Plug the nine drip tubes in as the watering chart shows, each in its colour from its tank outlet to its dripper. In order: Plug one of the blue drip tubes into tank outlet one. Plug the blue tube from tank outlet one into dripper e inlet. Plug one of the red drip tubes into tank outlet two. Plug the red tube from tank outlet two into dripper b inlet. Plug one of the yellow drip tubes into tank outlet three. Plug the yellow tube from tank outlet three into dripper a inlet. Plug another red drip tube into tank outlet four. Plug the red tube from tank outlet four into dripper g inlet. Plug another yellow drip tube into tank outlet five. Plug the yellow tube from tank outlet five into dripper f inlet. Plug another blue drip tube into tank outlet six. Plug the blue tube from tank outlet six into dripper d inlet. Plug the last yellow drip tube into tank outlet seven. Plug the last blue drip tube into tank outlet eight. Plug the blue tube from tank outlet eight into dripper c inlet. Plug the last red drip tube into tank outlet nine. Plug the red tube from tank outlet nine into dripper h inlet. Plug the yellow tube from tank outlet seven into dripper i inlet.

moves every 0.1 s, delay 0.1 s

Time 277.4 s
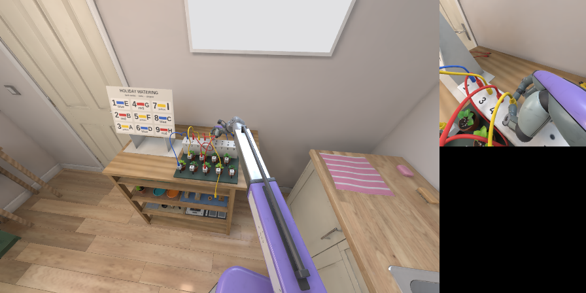C542 R484659443437574475478514596000t518538603i520560604m507533570r492528563l483531555e527620404 E518543

R501503498
R501503498
R501502499
hold
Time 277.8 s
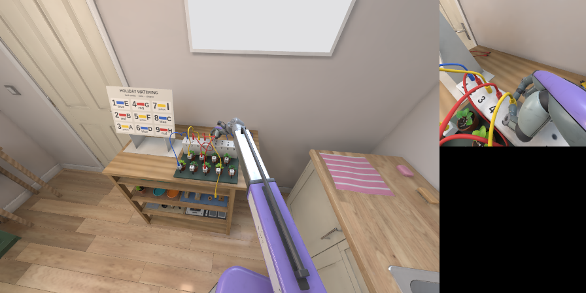C542 R483660443437574475478514597000t518538603i520560604m507533570r492528563l483531555e527622404 E518543

Rt502512493i501490495
Rt502514491i501488493
Rt502516490i502486492
Rt503518488i503485491
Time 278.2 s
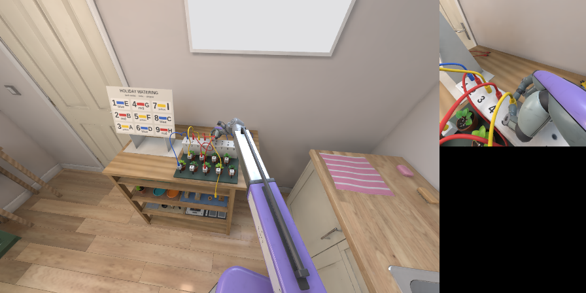C542 R483661444437574475478514597000t518538603i519560604m507533570r492528563l483531555e527622405 E518543

R501501498t504524481i505479484r500501500l500500502
R501503498t504525480i505478483
R501505499t504527479i505477482
R500507499
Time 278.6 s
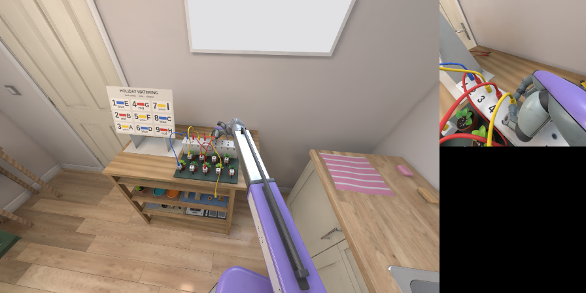C542 R483661444437574475478514597000t518538603i519559604m507533570r492529564l483531557e527623404 E518543

R500507499
R500508498
R500510499
R500511499t504527477i505478483l501500500
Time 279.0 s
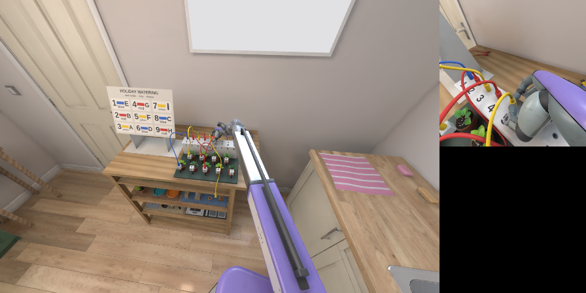C542 R483662444437574475478514597000t518538604i519559603m507533570r492529564l483531557e527624405 E518543

R500510499t504526479i505477480
hold
R500505498t501515491i502487492
R500500498t499500500i499500500r500500501l500500501
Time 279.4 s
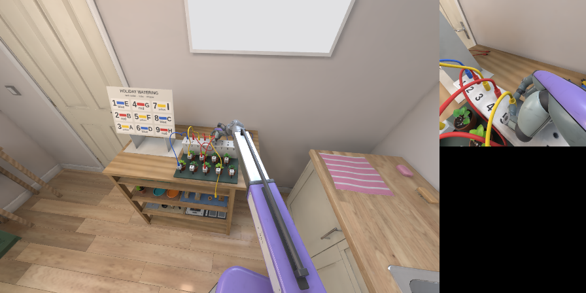C542 R483663444437574475478514597000t519538603i520559603m507533570r492529564l483531556e527625405 E518543

R500496498t499499500i499501500r500500501
R500495498i499501500r500500499
R500494498t500499500r500500499
R501490498t500498500i500501500
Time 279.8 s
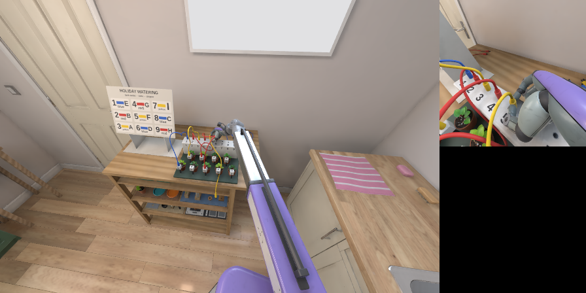C542 R483663444437574475478514597000t517536604i519561604m507533570r492529565l483531557e527623404 E518543

R501486498t501496501i500502501
R501484499t501497500
R501487499i500501500m500500504r500500503l500500502
Rt500499500m500501510r499501505l500500505
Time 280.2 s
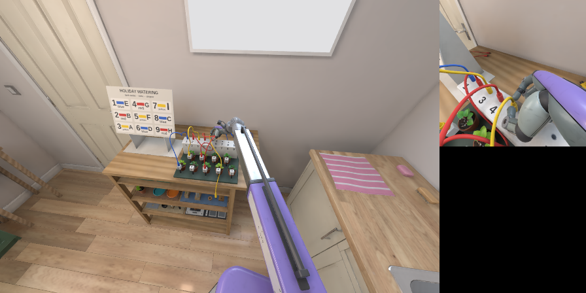C542 R483658443437574475478514597000t518533604i519563605m507533570r493529565l483531557e527619404 E518543

Rm500502511r499501506l500501509
Ri499500500m500503510r499500503l500500505
Rt499500500m500502507r500501503l500500506
Rt499498500i499502501r500501503l500500505
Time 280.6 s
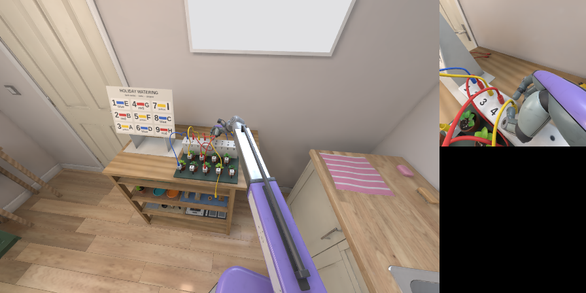C542 R483657443437574475478514597002t518532604i519563604m507535582r492530571l482531564e527619404 E518543

R506498500i500503501m499501503r500501503l500501506
R512498501t500498500r499501503l500501502
R520496503i500501500r500500502l501501502
R524491504r500500502l501501502
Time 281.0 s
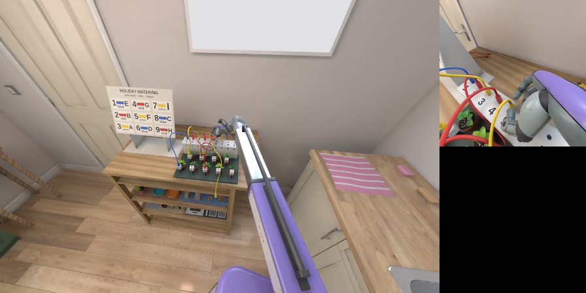C542 R486657444437574475478514597006t517530604i518566605m506536587r491531576l481531569e531618405 E518543

R525475505
R523459503t500498500i499502500
R519448498499502500500
R516447490498505499500
